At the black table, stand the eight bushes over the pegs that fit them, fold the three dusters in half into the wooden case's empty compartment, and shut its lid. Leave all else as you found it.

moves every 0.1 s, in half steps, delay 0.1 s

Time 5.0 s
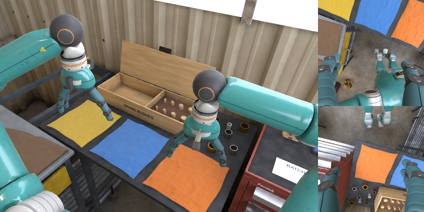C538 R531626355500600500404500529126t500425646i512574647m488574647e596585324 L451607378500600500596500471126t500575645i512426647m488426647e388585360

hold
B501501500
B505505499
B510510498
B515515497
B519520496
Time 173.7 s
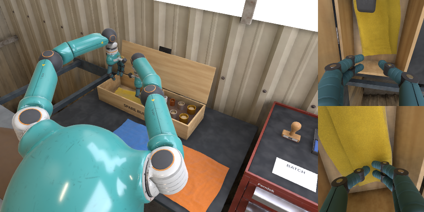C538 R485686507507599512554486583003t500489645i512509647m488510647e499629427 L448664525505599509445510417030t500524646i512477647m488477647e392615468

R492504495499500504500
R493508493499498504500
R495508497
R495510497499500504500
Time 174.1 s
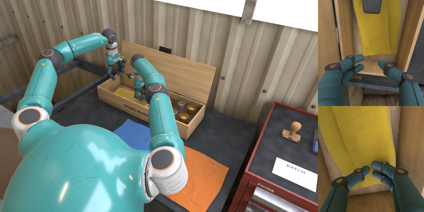C538 R484687506504599512554488583003t500489645i512509647m488510647e504628428 L448664525505599509445510417030t500524646i512477647m488477647e392614468

R495510497
R498508499499500502500
R500506500
R500504500
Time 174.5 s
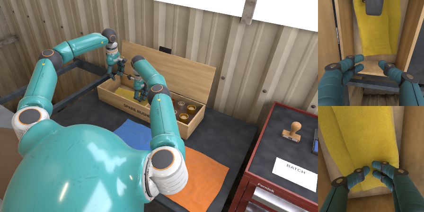C538 R483689505503599511554489583003t500489645i512509647m488510647e504629428 L448664525505599509445510417030t500524646i512477647m488477647e392614468

hold
hold
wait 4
R498502499497500501500
R498502496
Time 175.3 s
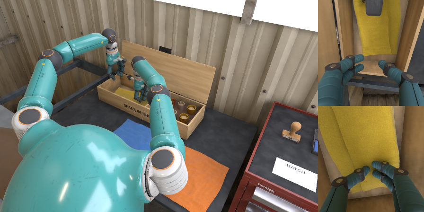C538 R483689505503599510554490583003t500489645i512509647m488510647e503630428 L448664524505599509445510417030t500524646i512477647m488477647e392614468

R496502495
R497502493499500502500
R497502491496500502500
R495500490
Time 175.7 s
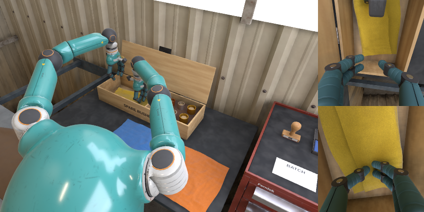C538 R482689504502600509554492583003t500489645i512509647m488510647e505630428 L448664524505599509445510417030t500524646i512477647m488477647e392614468

R494500491497500501500
R494500491498500503500
R494500491498500503500
R495500490497500501500
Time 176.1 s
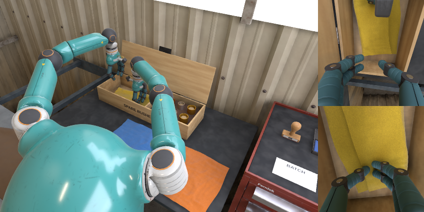C538 R481689502500600507555494584003t500489645i512509647m488510647e508629428 L448664525505599509445510417030t500524646i512477647m488477647e392614468

R492500490496500502500
R495498492
R497500493
R498500496
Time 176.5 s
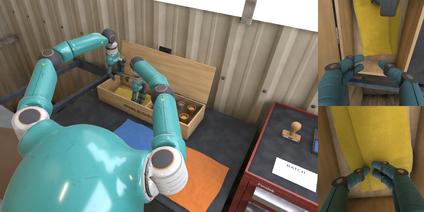C538 R480689500499600505555496584003t500489645i512509647m488510647e509629428 L448664525505599509445510417030t500524646i512477647m488477647e392614468

hold
hold
hold
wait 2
R500500500496500502500
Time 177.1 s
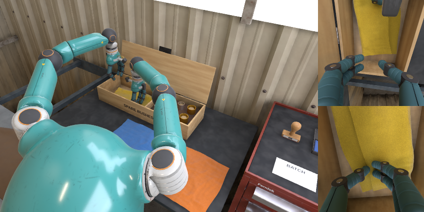C538 R479689500499600505555496584003t500489645i512509647m488510647e509629428 L448664525505599509445510417030t500524646i512477647m488477647e392614468

R502500501494500506500
R502500504493500507500
R504502505493500507500
R502502501494500506500
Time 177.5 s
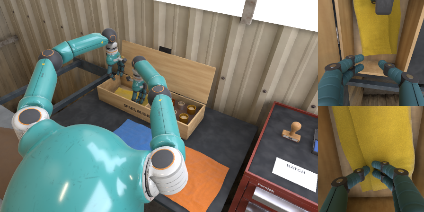C538 R480689500494600500555503584003t500489645i512509647m488510647e502631428 L448664525505599509445510417030t500524646i512477647m488477647e392614468

Re463506498
R502498501499500502500
hold
R500500500
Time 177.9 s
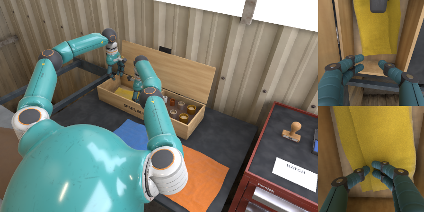C538 R480689500492600499555505584003t500489645i512509647m488510647e497632427 L448664524505599509445510417030t500524646i512477647m488477647e392614468

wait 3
R500502500
hold
R500502500
R500502500
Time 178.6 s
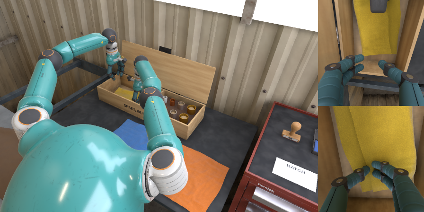C538 R480690500492600499555505584003t500489645i512509647m488510647e497632427 L448664525505599509445510417030t500524646i512477647m488477647e392614468

hold
R500502500
R500502500
hold
hold
R500502500
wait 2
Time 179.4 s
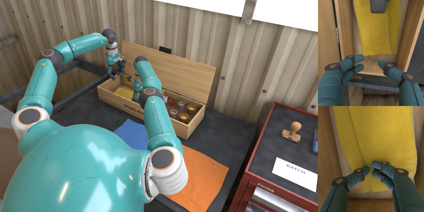C538 R480690500492600499555505584003t500489645i512509647m488510646e497632427 L448664524505599509445510417030t500524646i512477647m488477647e392614468

R500502500
hold
R500504500
R498502499
R496502495499500502500m500501501
R494502494
R495502492497500501500
R495502492496500502500m500501501
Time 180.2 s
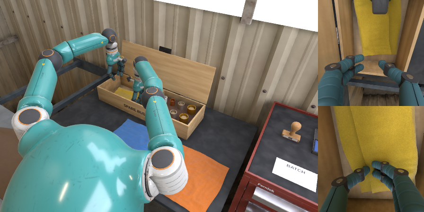C538 R479690499492600498555506584003t500489645i512509647m488510646e501632428 L448664524505599509445510417030t500524646i512477647m488477647e392614468

R493502493
R495504492498500503500
R497502493
R495502492496500502500
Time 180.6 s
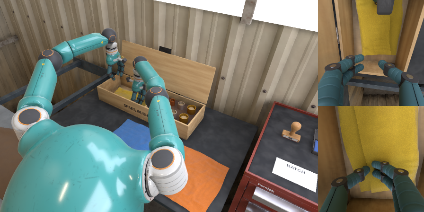C538 R478690498491599496554508584003t500489645i512509647m488510647e504631428 L448664524505599509445510417030t500524646i512477647m488477647e392614468

R495504492
R495502492497500501500m500501500
R497502493497500501500
R495502492496500502500
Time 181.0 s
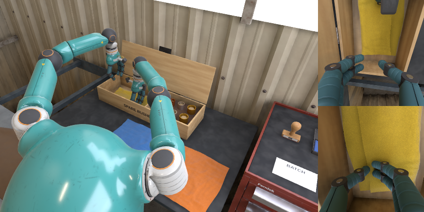C538 R477690496490599495554510583003t500489645i512509647m488510647e505631428 L448664524505599509445510417030t500524646i512477647m488477647e392614468

R495502492
R496502495
hold
Rm500501501
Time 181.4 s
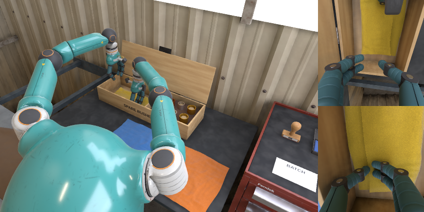C538 R476690495489599493554512583003t500489645i512509647m488510646e506631428 L448664524505599509445510417030t500524646i512477647m488477647e392614467

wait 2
R502500501 L502504501t500491500i500509500m500509500
R502496501 L503510502t500487500i500512500m500512500
R503492502504500498500 L505516503501500498500t500495500i500503500m500503500
R506488506507500497500 L505520503t500495498i500505498m500505498
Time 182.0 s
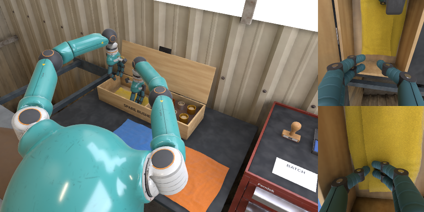C538 R476690495489599493554512583004t500489645i512509647m488510647e507631428 L448665525505599509445511417014t500516646i512485647m488485647e392615468

R509484508508500495500m500499500 L507526504499500497500t500497500i500504500m500504500
R511484509509502494500 L510530507501502496500t500495499i500504499m500504499
R517488514510502492500 L510532507t500492497i500506498m500506498
R521490519510500492500 L510530507504500498500t500499500i500502500m500502500
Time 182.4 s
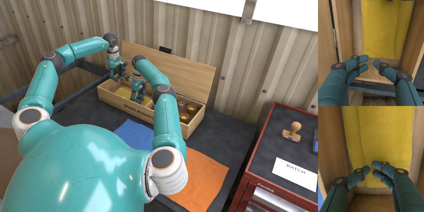C538 R479687497493600500555504583003t500489645i512509647m488510647e511628428 L450671526508599509445512417007t500512645i512488646m488488646e392618468

R525492524510500492500 L510532507t500498500i500502500m500502500
R529494526511500490500 L510532507502500497500t500495498i500504499m500504499
R530496527512500489500 L512530508502500497500t500502501i500500501m500500501
R530496527511500490500 L509528508504500498500i500499501m500499501
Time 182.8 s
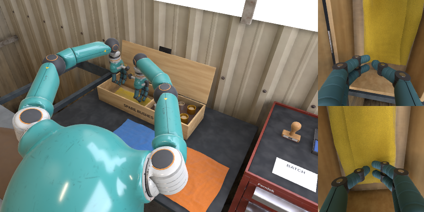C538 R485685502500600507555494583003t500489645i512509647m488510647e511627428 L452678527510599511446515417000t500507643i512492645m488491645e393621469

R528496523510500492500 L508526505
R523498520508500491500 L508524505501500498500t500502501
R516498515506500494500 L507518504501500498500
R508500510505500496500 L503510502
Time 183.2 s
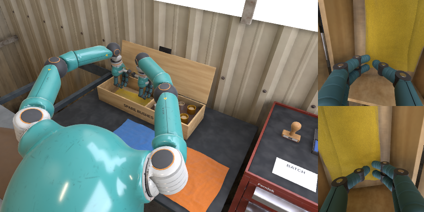C538 R490684507506599514554485583003t500489645i512509647m488510647e510627428 L454683529511599513446516418005t500512645i512490646m488490646e395624470

R505500503 L502504501
R502500501
L500500500
hold
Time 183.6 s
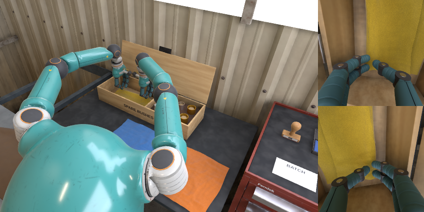C538 R491684508508598516554483582003t500489645i512509647m488510647e510627428 L455684529511599513446517418005t500512645i512490646m488490646e395624470

hold
hold
R500504500 L500502500
R500506500 L500506500
R500510500 L500510500
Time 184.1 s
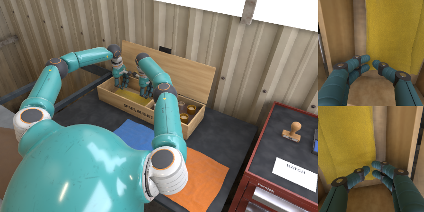C538 R491685508508598516554483582003t500489645i512509647m488510647e511628428 L455685529511599513446517418005t500512645i512490646m488490646e395625470

R500512500 L500514500
R500514500 L500516500
R500514500 L500514500
R500514500 L500512500
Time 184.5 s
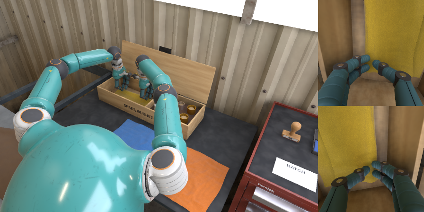C538 R491688508508598516554483582003t500489645i512509647m488510647e511629428 L455687529511599513446517418005t500512645i512490646m488490646e395626470

R499512497497500501500 L498512499
R498508496496500502500 L498510496497500501500
R496506495495500504500 L498504496496500502500
R495504492495500504500 L498502496495500504500
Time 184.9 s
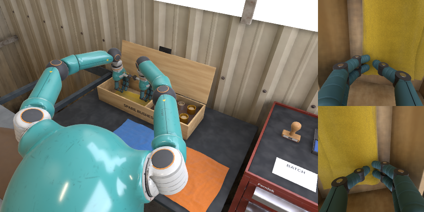C538 R491690507506599513554486583003t500489645i512509647m488510647e509630428 L454689529510599512446515417005t500512645i512490646m488490646e395627470

R495502492496500502500 L497500493495500504500
R497500493496500502500 L497500493496500502500
R494500494496500502500 L496500495496500502500
R495500492496500502500 L496500495496500502500
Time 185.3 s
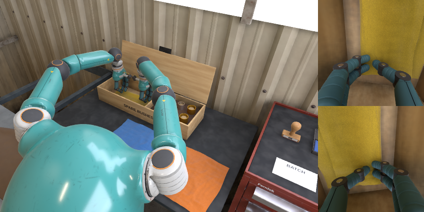C538 R490690505504599510555489583003t500489645i512509647m488510647e509631428 L453689527508599508445511417005t500511645i512490646m488490646e396627470

R495500492496500502500 L497500493496500502500
R495500492496500502500 L497500493496500502500
R495500492496500502500 L496500495496500502500
R495500492496500502500 L496500495496500502500
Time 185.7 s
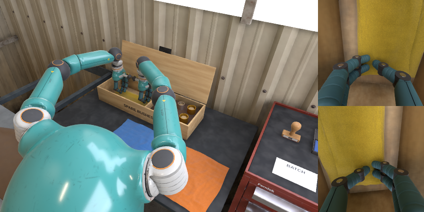C538 R489690504503600507555492583003t500489645i512509647m488510647e509631428 L453689526506600506445508417005t500511645i512490646m488490646e396627470

R495500492496500502500 L496500495496500502500
L496500495
R498500496499500502500 L498502496499500502500
R498500496499500502500
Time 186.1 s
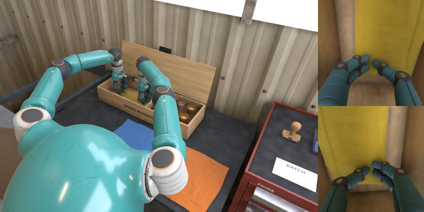C538 R488690503501600506555495584003t500489645i512509647m488510647e510631428 L452690525505600504445506417005t500511645i512490646m488490646e396627470

R498500499 L500500500
hold
hold
hold
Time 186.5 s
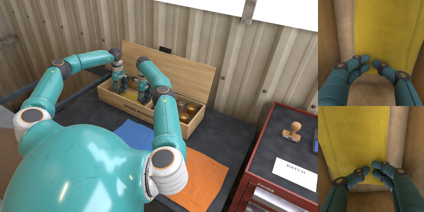C538 R488690502501600505555495584003t500489645i512509647m488510647e510631428 L452690525505600504445506417005t500511645i512490646m488490646e397627470

R500496500t500496501i500504500m500504500 L500496500t500504500i500495500m500495500
R501492498t500491501i500509500m500508500 L498492499t500508500i500492500m500492500
R501484498t500492500i500508500 L498486499t500507500
R501478498 L498480496
R501470496 L497472493499498502500
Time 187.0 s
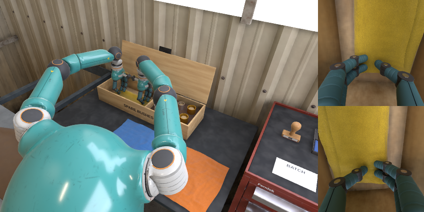C538 R488687502501600505555495584017t500482646i512517647m488516647e511629428 L452687525505600504445506417018t500518645i512483646m488483646e396625470

R502464489498500499500 L495464492
R501458484e520468499 L495456490
R499452483498500499500 L493452486
R500448481 L492448483
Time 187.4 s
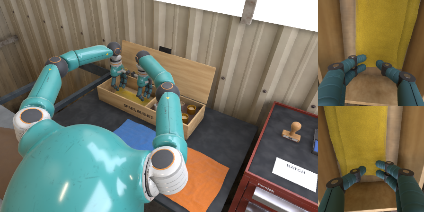C538 R488679500501600505555495584020t500481645i512518647m488518647e515623427 L450679523504600504446505416020t500519645i512482647m488482646e394621469

R500448478498500499500 L492448483501500503500
R500452481 L493452486
R501460484497500501500 L494460487
R500472488 L495472490
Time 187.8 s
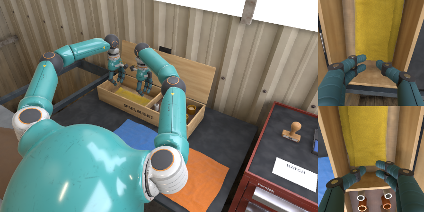C538 R488668496502600504555495584020t500481645i512518647m488518647e519617426 L449669519503600504446505416020t500519645i512482647m488482646e391616468

R500482493 L497482493
L499492497
R501498498
R500500500
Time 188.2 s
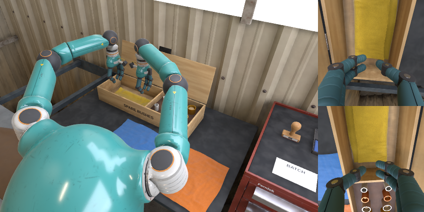C538 R488665494502600503555496584020t500481645i512518647m488518647e520616426 L448665518503600504446505416020t500519645i512482647m488482646e390615467

L500500500
R501500498t500496500i500504500m500504499 L499500497t500505500i500496500m500496500
R502500489t500488500i500512500m500512499 L500500488t500512500i500488500m500488500
R504500476m500512500 L503500478
R506500454 L506500458
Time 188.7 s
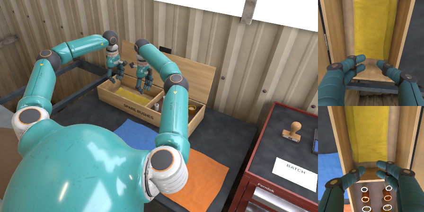C538 R488665493502600503555496584032t500475645i512524647m488523646e523616425 L448665516503600504445505416032t500526645i512476647m488476647e389614467

R509500434 L507500438
R513500418e581480471 L509498420497502501500e469482489
R512498408497502501500e577476466 L510498411
R512498401 L511498407
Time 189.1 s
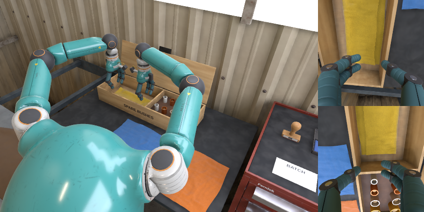C538 R490665478502600504555496583043t500469645i512530647m488530647e540612419 L450665502502600503445504417044t500531645i512470647m488470647e382611465

R512500401 L511498407497500501500
R513502399 L511500407
R514500402 L511500407
R513500403497502501500e549486461 L511500407497502501500
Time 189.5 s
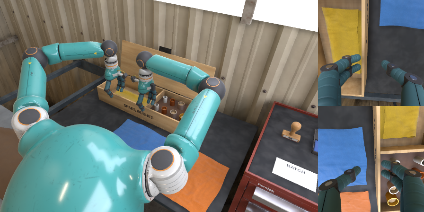C538 R493665456502600503555496583044t500469645i512530647m488530647e554611411 L452665482502600503445503417044t500531645i512470647m488470647e378610463

R512504405 L510502408
R511508409 L508508414497500501500e504490498
R510512418 L509512420497500501500e512492500
R509518424 L509518427e515496503
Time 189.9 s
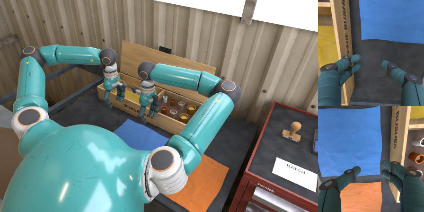C538 R495666437502600503556497583044t500469645i512530647m488530647e563609404 L453666462501600502444502417044t500531645i512470647m488470647e379608463

R507522431497500501500 L508522433497502501500e516502505
R504526436 L506526439e517504506
R505528441 L505528444497500501500e520502506
R504532450 L504534450
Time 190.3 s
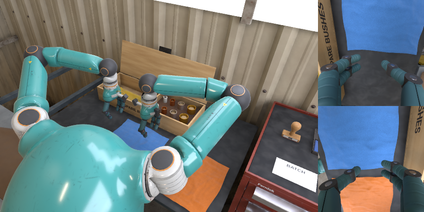C538 R496671422501600502556497583044t500469645i512530647m488530647e568610399 L455671448501600501444501417044t500531645i512470647m488470647e382608464

R503534462 L503534462
R502534475 L501534477
R500532486 L502530487
R500522493 L502522494
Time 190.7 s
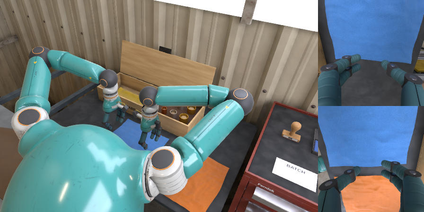C538 R497679414501600502556498583044t500469645i512530647m488530647e569613399 L455678441500600500444500417044t500531645i512470647m488470647e386611466

R499514497 L499516497
R500508500
hold
R500500500 L500500500
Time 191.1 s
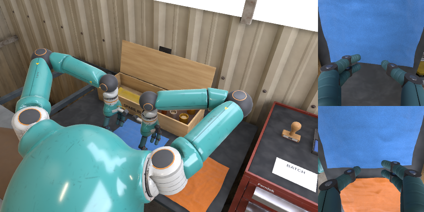C538 R497681414501600502556498583044t500469645i512530647m488530647e569615400 L455681440500600500444500417044t500531645i512470647m488470647e386612466

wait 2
R500502500500502500500 L500502500
R500506500 L500506500
R500512500 L500512500
R502516501 L500516500
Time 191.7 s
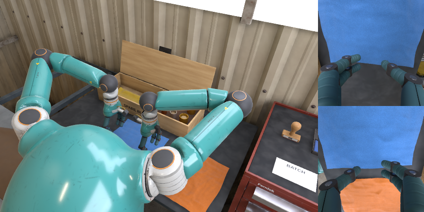C538 R497682414501600502557498582044t500469645i512530647m488530647e569615400 L455682440500600500444500417044t500531645i512470647m488470647e386613466

R502520501 L500520500
R500522500 L500522500
R500522500 L500524500
R499522502 L498524499
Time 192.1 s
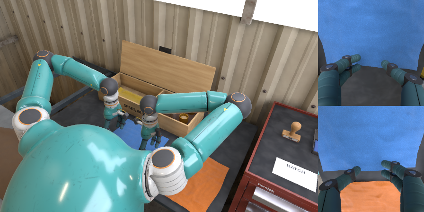C538 R497687414501600502557498582044t500469645i512530647m488530647e569618401 L455686441500600500444500417044t500531645i512470647m488470647e387616467

R500520500 L497522501
R502518501 L500518500
R502512501 L500512500
R499508502 L500508500e503498499
